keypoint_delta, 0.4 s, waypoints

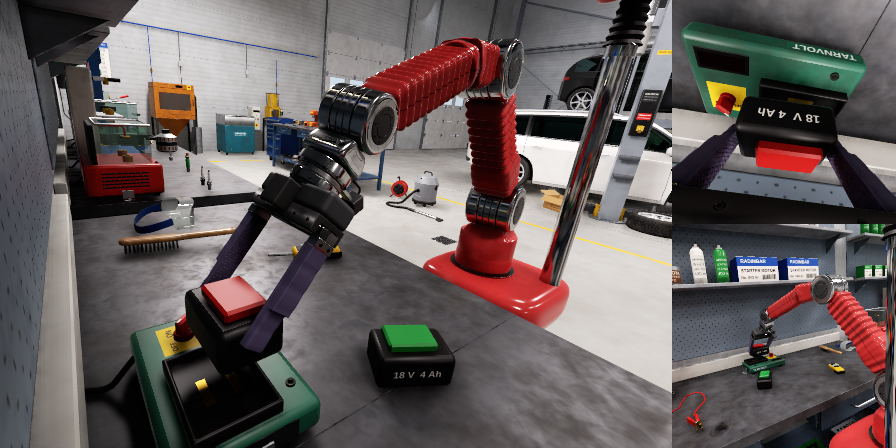R -101 223 332, -48 78 -40, 64 -1 -77, 110. Camera 358, 2 32 95, 100 -7 0

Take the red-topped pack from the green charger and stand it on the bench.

R524509669516499451523499509
